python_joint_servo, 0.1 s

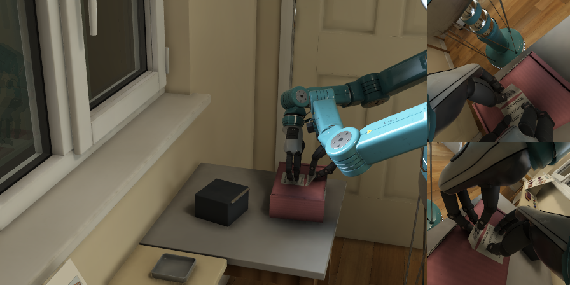R joints 60 21 -57 78 80 -73 -46, 495 -41 90, -8 -1 -100, 1 100 -1, 33, tips 15 23 124, 21 70 125, 4 71 126. L joints 65 -1 -72 81 60 -98 -100, 441 -47 94, 50 0 -86, 86 11 50, 0, tips 16 -40 124, 22 -51 125, 4 -52 125. Torso joints 268. Base. Camera 255 1615 890, 26 -88 -39, -96 -28 0
right.servo_j([1.040, 0.362, -0.998, 1.368, 1.397, -1.276, -0.807])
right.gripper.move(0.033)
right.move_thumb(0.015, 0.023, 0.124)
right.move_index(0.021, 0.070, 0.125)
right.move_middle(0.004, 0.071, 0.126)
left.servo_j([1.136, -0.014, -1.258, 1.416, 1.055, -1.708, -1.751])
left.gripper.move(0.000)
left.move_thumb(0.016, -0.040, 0.124)
left.move_index(0.022, -0.051, 0.125)
left.move_middle(0.004, -0.052, 0.125)
torso.move(0.268)
base.move(0.000, 0.000, 0.000)

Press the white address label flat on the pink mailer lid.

right.servo_j([1.009, 0.385, -1.001, 1.423, 1.383, -1.265, -0.783])
right.move_index(0.021, 0.070, 0.126)
right.move_middle(0.004, 0.071, 0.125)
left.servo_j([1.136, -0.014, -1.258, 1.416, 1.055, -1.708, -1.752])
left.move_thumb(0.017, -0.048, 0.122)
left.move_index(0.020, -0.045, 0.123)
left.move_middle(0.004, -0.048, 0.123)
